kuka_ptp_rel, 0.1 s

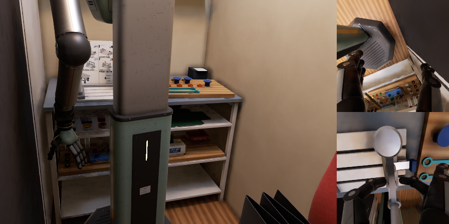R joints 86 28 -119 95 -64 -7 -102, 486 -178 926, -2 -8 -100, -19 -98 8, 25, tips 0 -22 129, 23 98 133, 0 20 131, -23 99 132. L joints -49 1 0 97 0 -48 -131, 75 251 671, 0 2 -100, 66 75 1, 126, tips 0 76 145, 23 -74 147, 0 -74 147, -23 -74 147. Torso joints 905. Base. Camera -1014 407 1301, 81 -47 -35, -48 -87 6

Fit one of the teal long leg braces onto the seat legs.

R: PTP_REL {A1 0.31, A2 0.63, A3 0.26, A4 0.69, A5 0.13, A6 0.11, A7 -0.08}
R: GRIP(24.5)
L: PTP_REL {A1 0.00, A2 0.00, A3 0.00, A4 -0.04, A5 0.00, A6 0.05, A7 0.00}
